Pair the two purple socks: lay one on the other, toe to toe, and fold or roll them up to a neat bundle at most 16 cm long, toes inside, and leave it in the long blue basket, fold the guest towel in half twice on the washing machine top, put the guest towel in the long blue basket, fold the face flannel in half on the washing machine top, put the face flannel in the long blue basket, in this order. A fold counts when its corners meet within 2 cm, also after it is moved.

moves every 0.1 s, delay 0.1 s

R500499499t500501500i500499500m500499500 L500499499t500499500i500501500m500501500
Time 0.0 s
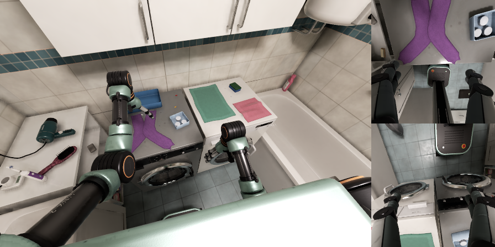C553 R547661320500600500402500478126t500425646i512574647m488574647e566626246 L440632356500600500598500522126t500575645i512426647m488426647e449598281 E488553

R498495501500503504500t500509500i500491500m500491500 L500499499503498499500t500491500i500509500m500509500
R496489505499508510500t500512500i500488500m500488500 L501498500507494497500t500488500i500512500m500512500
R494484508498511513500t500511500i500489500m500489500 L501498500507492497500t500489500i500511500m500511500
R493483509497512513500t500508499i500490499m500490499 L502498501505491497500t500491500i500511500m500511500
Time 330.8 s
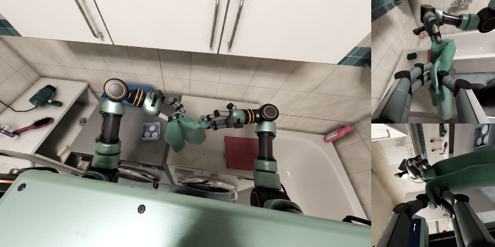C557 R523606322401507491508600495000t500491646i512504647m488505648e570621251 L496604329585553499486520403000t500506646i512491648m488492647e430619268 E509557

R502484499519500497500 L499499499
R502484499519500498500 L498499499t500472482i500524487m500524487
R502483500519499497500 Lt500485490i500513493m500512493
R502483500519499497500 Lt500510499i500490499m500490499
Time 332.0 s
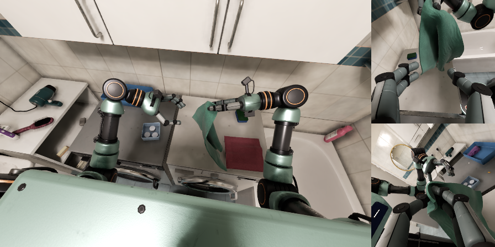C557 R526586323403525501519567572000t500491646i512504647m488504648e576617257 L495604329585553499486520403056t500537646i512464647m488463646e428619268 E509557

R502483500519498496500 L478508500494501487500
R501484499519498496500 L479509500494501487500
R502484499519498496500 L482510500495501487500
R503484499518497496500 L486511499495501487500
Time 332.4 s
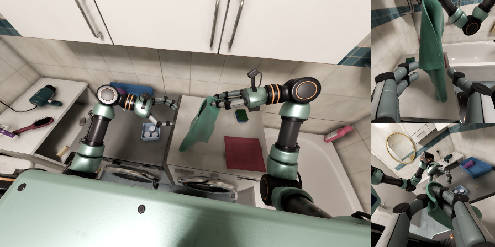C557 R527580323405530507520543588000t500492646i512504647m488504648e579615261 L488607330592538494488515402056t500537646i512464647m488464646e413615263 E509557

R504484499519497496500 L490513499494501487500
R504483499519497496500 L492515498494501487500
R503483499519497496500 L496517497495502487500
R502483499519497496500 L498519497495502487500
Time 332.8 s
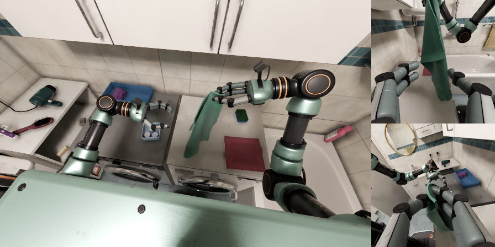C557 R528573324406533511518516597000t500492646i512503647m488504648e581613264 L483612330598519490489509401056t500537646i512464647m488464646e409615258 E509557

R502484499519497495500 L501520497495501487500
R502485498517498495500 L503521496495501488500
R502491498511499497500 L506522496494502488500
L507520497495502488500
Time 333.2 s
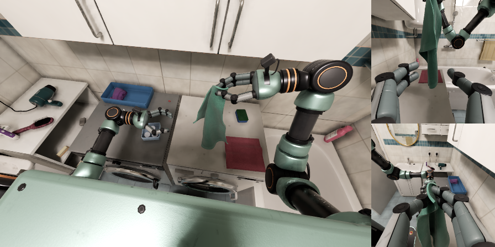C557 R529567324408536517514488598000t500492646i512503647m488504648e582610268 L483621329599499488488504401056t500537646i512464647m488464646e415618257 E509557

L505513497497501493500
L502504498499500498500
hold
hold
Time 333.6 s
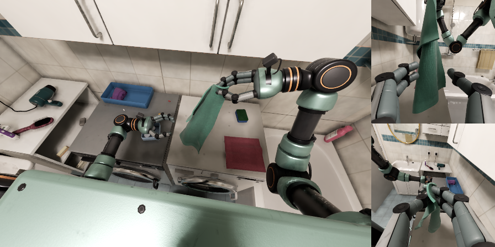C557 R529566324409536518513485598000t500492646i512503647m488504648e583610268 L484627328598487486486500401056t500537646i512464647m488464646e421620257 E509557

hold
hold
hold
L500498498
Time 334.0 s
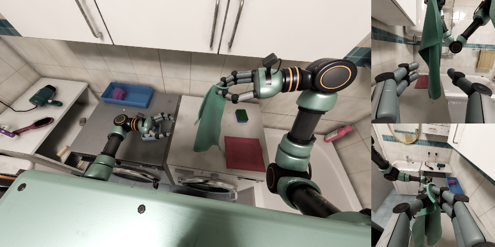C557 R529566324409536518513485598000t500492646i512503647m488504648e583610268 L484626328598487486486500401056t500537646i512464647m488464646e422620258 E509557

L500498498
hold
hold
hold
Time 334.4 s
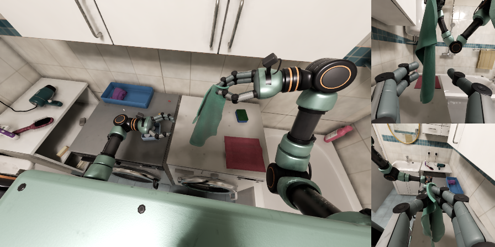C557 R529566324408536518514485598000t500492646i512503647m488504648e583610268 L484626328598487486486500401056t500537646i512464647m488464646e421620257 E509557

hold
hold
hold
hold
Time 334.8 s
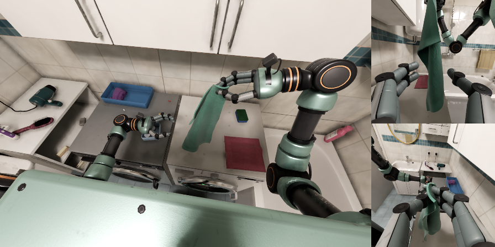C557 R529566324409536518514485598000t500492646i512503647m488504648e583610268 L484626328598487486486500401056t500537646i512464647m488464646e421620257 E509557

hold
hold
hold
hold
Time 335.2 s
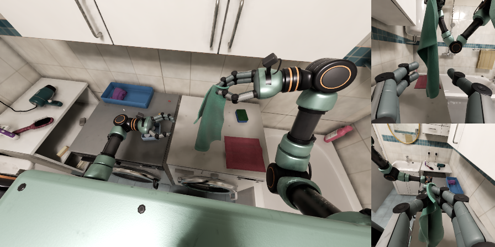C557 R529566324408536518514485598000t500492646i512503647m488504648e583610268 L484626328598487486486500401056t500537646i512464647m488464646e421620257 E509557

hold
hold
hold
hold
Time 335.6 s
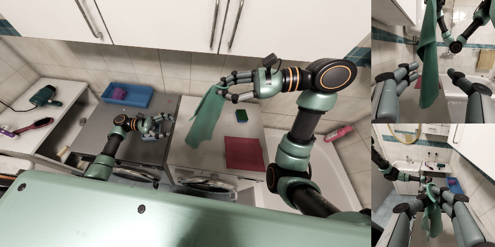C557 R529566324408536518514485598000t500492646i512503647m488504648e583610268 L484626328598487486486500401056t500537646i512464647m488464646e421620257 E509557

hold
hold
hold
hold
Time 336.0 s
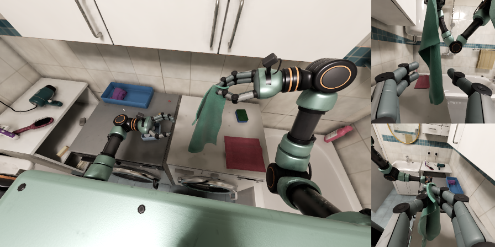C557 R529566324408536518514485598000t500492646i512503647m488504648e583610268 L484626328598487486486500401056t500537646i512464647m488464646e421620257 E509557

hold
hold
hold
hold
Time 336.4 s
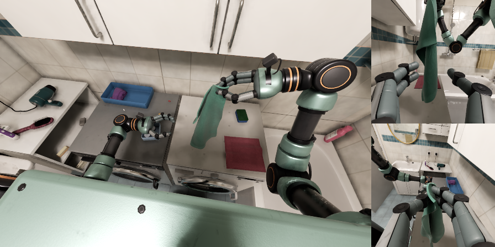C557 R529566324408536518514485598000t500492646i512503647m488504648e583610268 L484626328598487486486500401056t500537646i512464647m488464646e421620257 E509557

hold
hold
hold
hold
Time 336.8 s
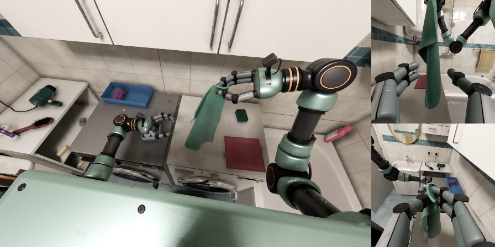C557 R529566324409536518514485598000t500492646i512503647m488504648e583610268 L484626328598487486486500401056t500537646i512464647m488464646e421620257 E509557

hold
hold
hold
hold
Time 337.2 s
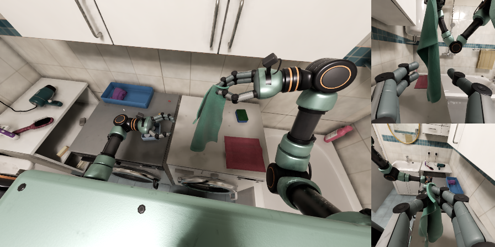C557 R529566324408536518514485598000t500492646i512503647m488504648e583610268 L484626328598487486486500401056t500537646i512464647m488464646e421620257 E509557

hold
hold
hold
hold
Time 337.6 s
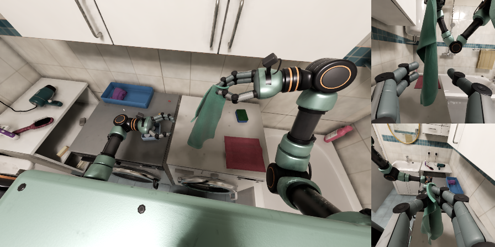C557 R529566324409536518514485598000t500492646i512503647m488504648e583610268 L484626328598487486486500401056t500537646i512464647m488464646e421620257 E509557

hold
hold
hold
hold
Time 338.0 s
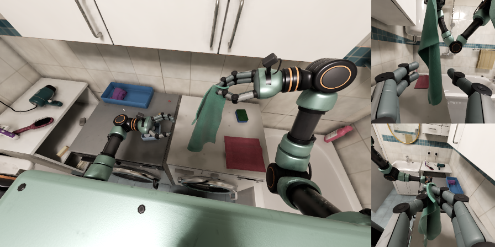C557 R529566324408536518514485598000t500492646i512503647m488504648e583610268 L484626328598487486486500401056t500537646i512464647m488464646e421620257 E509557

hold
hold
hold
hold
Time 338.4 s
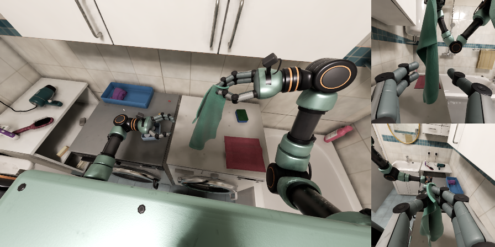C557 R529566324408536518514485598000t500492646i512503647m488504648e583610268 L484626328598487486486500401056t500537646i512464647m488464646e421620257 E509557

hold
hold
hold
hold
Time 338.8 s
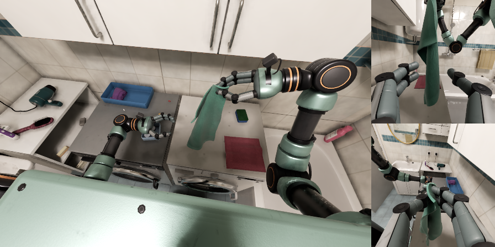C557 R529566324408536518514485598000t500492646i512503647m488504648e583610268 L484626328598487486486500401056t500537646i512464647m488464646e421620257 E509557

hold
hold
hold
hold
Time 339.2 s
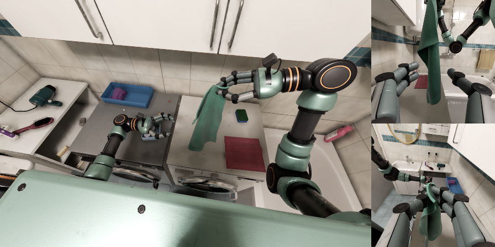C557 R529566324408536518514485598000t500492646i512503647m488504648e583610268 L484626328598487486486500401056t500537646i512464647m488464646e421620257 E509557

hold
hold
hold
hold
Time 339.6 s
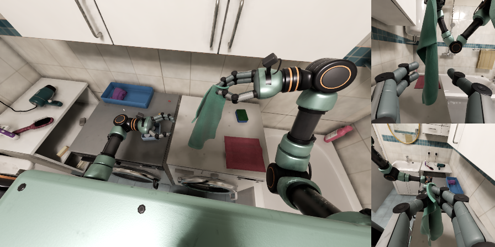C557 R529566324408536518514485598000t500492646i512503647m488504648e583610268 L484626328598487486486500401056t500537646i512464647m488464646e421620257 E509557

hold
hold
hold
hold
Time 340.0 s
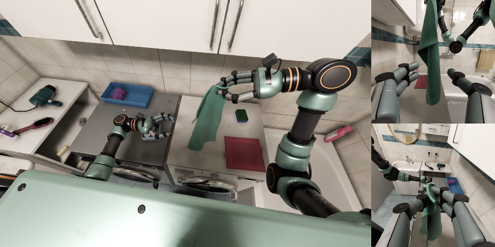C557 R529566324408536518514485598000t500492646i512503647m488504648e583610268 L484626328598487486486500401056t500537646i512464647m488464646e421620257 E509557

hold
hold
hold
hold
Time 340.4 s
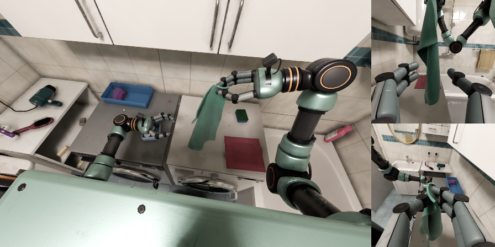C557 R529566324408536518514485598000t500492646i512503647m488504648e583610268 L484626328598487486486500401056t500537646i512464647m488464646e421620257 E509557

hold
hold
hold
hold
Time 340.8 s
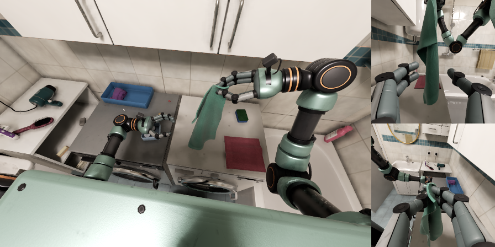C557 R529566324408536518514485598000t500492646i512503647m488504648e583610268 L484626328598487486486500401056t500537646i512464647m488464646e421620257 E509557

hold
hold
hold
L507493495502493498500t500497500i500504500m500503500
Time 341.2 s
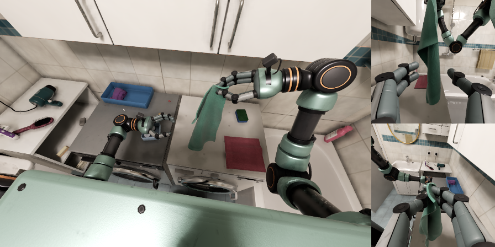C557 R529566324408536518514485598000t500492646i512503647m488504648e583610268 L484626328598487486486500401056t500537646i512464647m488464646e421620257 E509557

L513487491504486495500t500495500i500505500m500505500
L515484488505483494500
L515483488506482494500t500496499i500503499
L515483489505483494500t500488497i500509498m500509498
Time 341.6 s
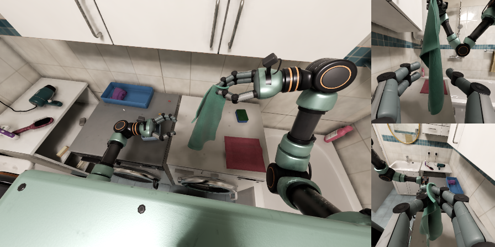C557 R529566324408536518513485598000t500492646i512503647m488504648e583610268 L489622325598482502503505400049t500534646i512468647m488467647e421621246 E509557

L516484490505483494500t500499500i500501500m500501500
L518484490505483494500
L520485491505485495500i500496501
L523487494503490497500
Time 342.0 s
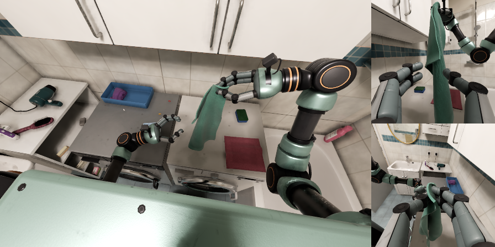C557 R529566324408536518513485598000t500492646i512503647m488504648e583610268 L496615322593473525529512405041t500529645i512471646m488471646e427622230 E509557

L525491498502495498500
L523494503t500501500
L518496508
L509497512
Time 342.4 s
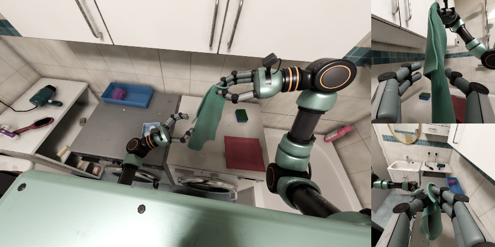C557 R529566324408536518514485598000t500492646i512503647m488504648e583610268 L505611322589469533538514409045t500531645i512469647m488469646e442623225 E509557

L503497513
L501497513
L501497512
L501497508
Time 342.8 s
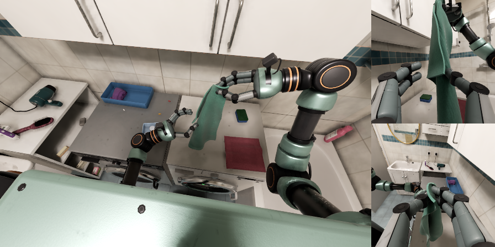C557 R529566324408536518514485598000t500492646i512503647m488504648e583610268 L508610328589469532538514408046t500532645i512469647m488469646e445624230 E509557

hold
hold
hold
hold
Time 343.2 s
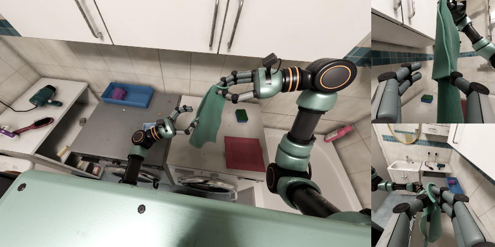C557 R529566324408536518514485598000t500492646i512503647m488504648e583610268 L509609330589469532538514408046t500532645i512469647m488469646e445624232 E509557

hold
hold
hold
hold
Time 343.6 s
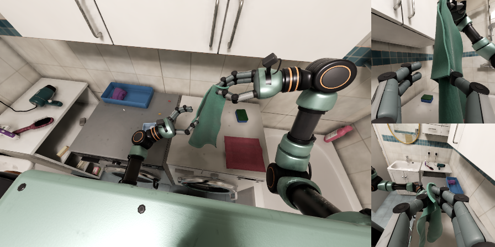C557 R529566324408536518514485598000t500492646i512503647m488504648e583610268 L509609330589469532538514409046t500532645i512469647m488469646e445624232 E509557

hold
hold
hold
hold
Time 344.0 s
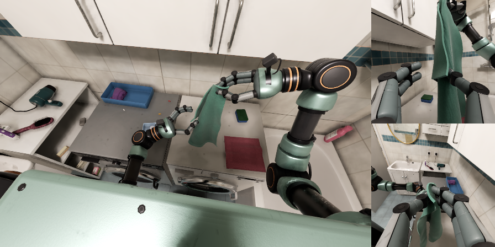C557 R529566324408536518514485598000t500492646i512503647m488504648e583610268 L509609330589469532538514409046t500532645i512469647m488469646e445624232 E509557

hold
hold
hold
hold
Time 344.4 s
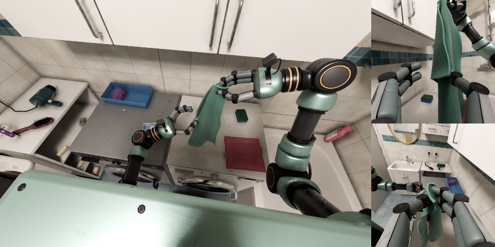C557 R529566324408536518514485598000t500492646i512503647m488504648e583610268 L509609330589469532538514408046t500532645i512469647m488469646e445624232 E509557

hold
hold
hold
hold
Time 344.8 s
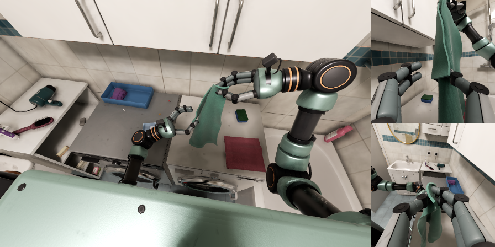C557 R529566324408536518514485598000t500492646i512503647m488504648e583610268 L509609330589469532538514409046t500532645i512469647m488469646e445624232 E509557

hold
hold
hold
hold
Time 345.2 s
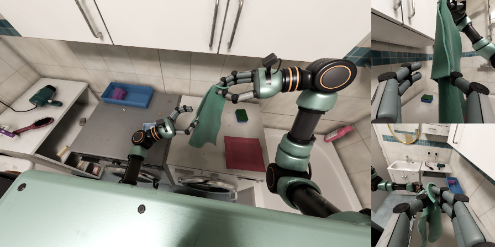C557 R529566324408536518514485598000t500492646i512503647m488504648e583610268 L509609330589469532538514408046t500532645i512469647m488469646e445624232 E509557

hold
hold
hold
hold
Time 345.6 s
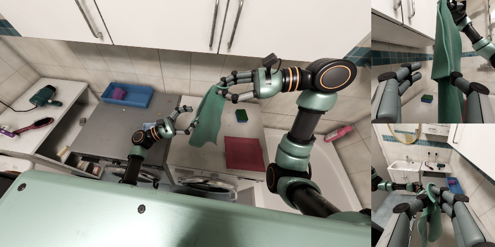C557 R529566324408536518514485598000t500492646i512503647m488504648e583610268 L509609330589469532538514408046t500532645i512469647m488469646e445624232 E509557

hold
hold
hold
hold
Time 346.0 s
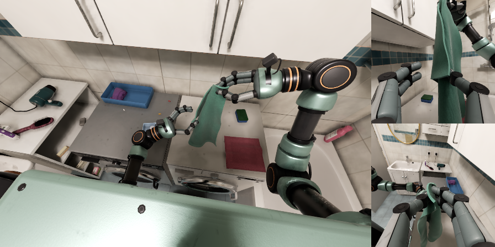C557 R529566324408536518514485598000t500492646i512503647m488504648e583610268 L509609330589469532538514408046t500532645i512469647m488469646e445624232 E509557

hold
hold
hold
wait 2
L500494501
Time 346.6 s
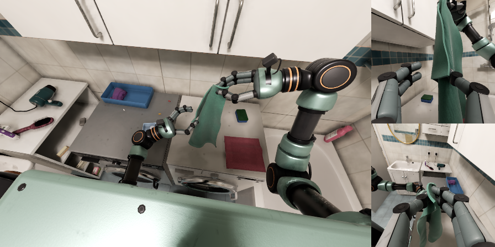C557 R529566324408536518514485598000t500492646i512503647m488504648e583610268 L509609330589469532538514408046t500532645i512469647m488469646e445624232 E509557

L501490504t500496500i500504500m500504500
L501492503t500495500i500505500m500505500
L500496500t500495500i500505500
Lt500495500i500505500m500505500
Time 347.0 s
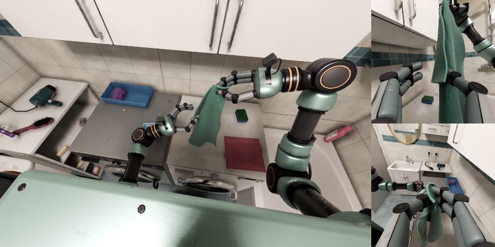C557 R529566324408536518514485598000t500492646i512503647m488504648e583610268 L509607332589469532538514408039t500529645i512472647m488472646e446624234 E509557

Lt500495500i500505500m500505500
Lt500495500i500505500m500505500
Lt500495500i500505500m500505500
Lt500495500i500505500m500505500
